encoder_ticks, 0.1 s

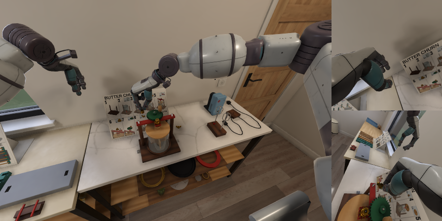R joints 121 49 -113 112 107 -35 -11, 633 -59 304, 4 9 -99, 40 91 10, 0, tips 22 49 153, 26 67 155, 8 56 79. L joints 88 46 -58 101 56 -88 47, 773 225 380, 0 0 -100, -100 -3 0, 36, tips 21 -30 153, 34 -86 155, 9 -86 154. Torso joints 548. Base. Head -18 40. Camera 137 -26 677, 73 -24 -64, -31 -95 0
3427,2601,762,3321,3262,1644,1920,0,22,49,153,26,67,155,8,56,79,3049,2572,1383,3192,2681,1042,2581,36,21,-30,153,34,-86,155,9,-86,154,548,0,0,2048,1845,2498

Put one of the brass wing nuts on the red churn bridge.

3375,2580,805,3294,3325,1615,1791,1,25,65,148,28,51,149,9,56,78,3049,2573,1384,3193,2682,1043,2581,36,21,-31,153,34,-86,155,9,-86,154,548,0,0,2048,1847,2498
